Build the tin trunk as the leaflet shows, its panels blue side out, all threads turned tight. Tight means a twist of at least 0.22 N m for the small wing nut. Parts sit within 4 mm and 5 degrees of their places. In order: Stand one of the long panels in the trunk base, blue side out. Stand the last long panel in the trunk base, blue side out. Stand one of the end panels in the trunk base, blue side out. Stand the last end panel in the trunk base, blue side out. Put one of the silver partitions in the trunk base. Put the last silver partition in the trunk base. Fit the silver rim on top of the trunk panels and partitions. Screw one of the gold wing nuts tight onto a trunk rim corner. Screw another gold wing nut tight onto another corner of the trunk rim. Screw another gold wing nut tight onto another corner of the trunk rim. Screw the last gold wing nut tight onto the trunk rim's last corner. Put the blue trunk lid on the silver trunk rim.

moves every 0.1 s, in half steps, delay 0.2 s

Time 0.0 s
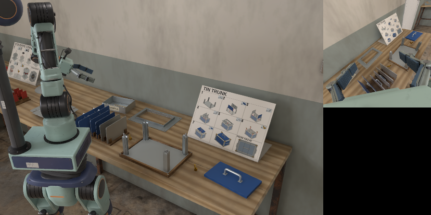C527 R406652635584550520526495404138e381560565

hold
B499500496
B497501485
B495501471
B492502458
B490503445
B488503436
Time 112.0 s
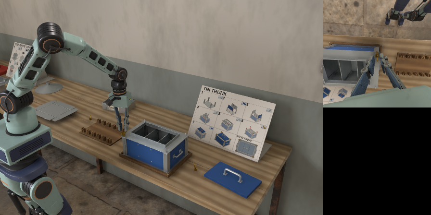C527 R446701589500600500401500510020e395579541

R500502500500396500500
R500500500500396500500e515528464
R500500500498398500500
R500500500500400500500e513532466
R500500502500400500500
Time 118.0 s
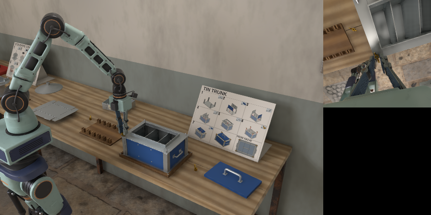C527 R446705589500600500579500439020e387572574

R500484502500484500500e494494485
R500472502500464500500
R500478498500436500500
R500494500500410502500
R502500500500400502500
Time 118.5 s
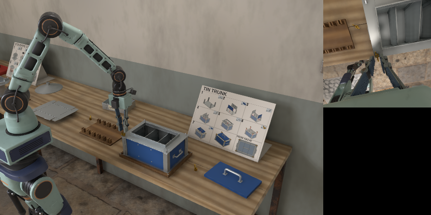C527 R446701589500600500593500463020e385571571

R500500500500398502500
R498500500500398500500
R500502500500396500500e510504468
R500502500500398502500
R500500500500398502500
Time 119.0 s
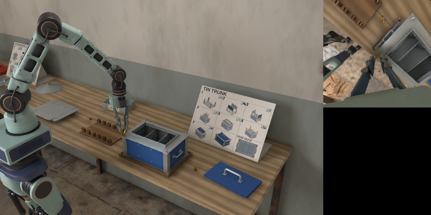C527 R446701589500600500583500556020e388571564

R500500502500396500500
R500500502500398500500
R500500500500398500500e510508466
R500500500500396500500
R500500500500398500500
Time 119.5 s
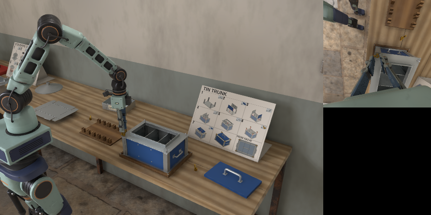C527 R446701590500600500500500600020e390573556

R500500500500398500500
R500500500498398500500e513514464
R500500500498398500500
R502500500500398500500
R500500502500396500500
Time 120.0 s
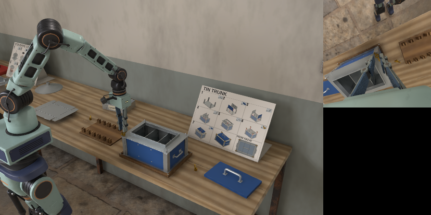C527 R446701589500600500417500556020e393576547

R500500500500398500500
R500500500498400500500e515522462
R500500500498398500500
R500500500500398500500
R500500500500398500500
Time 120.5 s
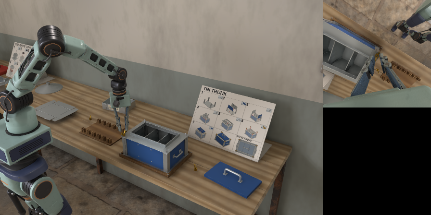C527 R446701589500600499408500461020e396581537

R500502500500396500500
R500502502500400500500e517534463
R500500502498400500500
R500500500498398500500
R500500500500398500500e514534468
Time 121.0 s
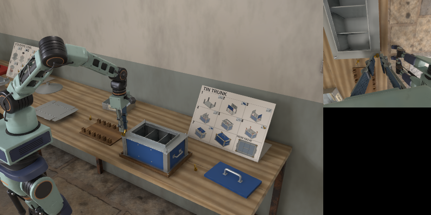C527 R446701589500600500480500402020e400589528

R500500500500400500500
R500504500500404500500
R500514500500426500500e513534480
R500522500500450500500e514532486
R500520500500466500500e511522492
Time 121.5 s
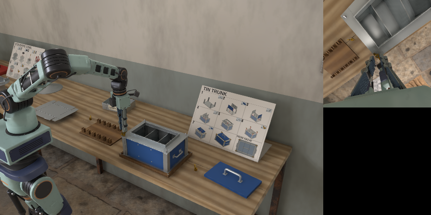C527 R446702589500600500563500423020e403598520

R500510502500478500500e508512499
R498504500500488500500e502506498
hold
hold
R500500500500500500480
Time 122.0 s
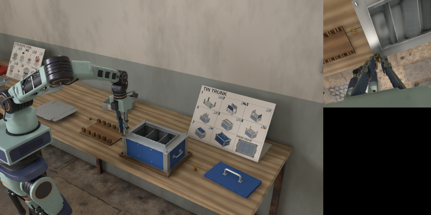C527 R446705589500600500577500437020e405601519

hold
hold
hold
hold
hold
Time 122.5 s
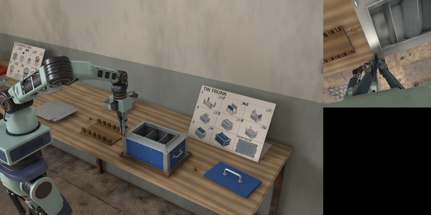C527 R446705589500600500577500437003e405601519

hold
hold
R500498502500546500500
R500498502500592500500
R500498502500608500500e489466526
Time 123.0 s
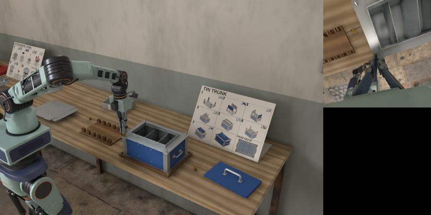C527 R446705589500600500568500426003e405600520

R500498502500610500500
R500498502500610500500
R500498502500612500500
R500498500502608500500e488470530
R500498500502608500500
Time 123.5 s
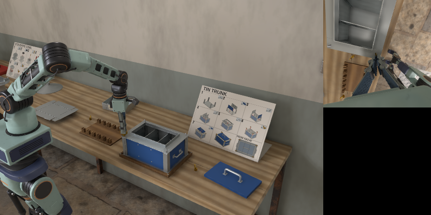C527 R446706589500600500471500404003e401590529

R500498500500610500500
R500498502500608500500
R500498500500610500500e488478534
R500500500500608500500
R500500500502608500500
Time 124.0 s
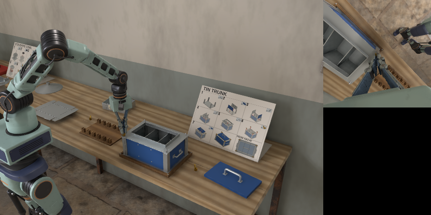C527 R446706589500600500403500477003e398582539

R500500500502608500500
R500500500502608500500
R498500500500608500500e488484532
R498500500500608500500
R498500500502610500500
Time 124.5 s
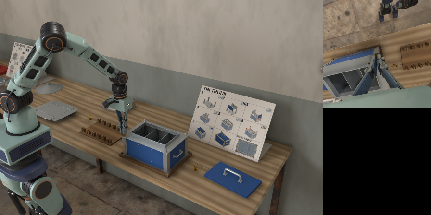C527 R446706589500600500431500572003e395577549

R498500500500610498500
R498500498500610498500
R498500498500608498500e490492528
R498500498500608498500
R498500498500608500500
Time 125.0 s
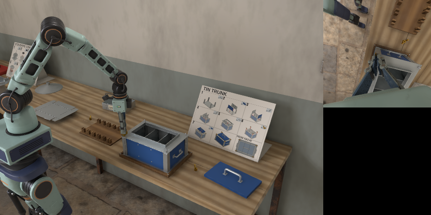C527 R446706590500600500528500596003e392574558

R498500498500608500500
R498500498500608500500
R498500498500610500500e492496529
R498500498498610500500
R498500498498608500500
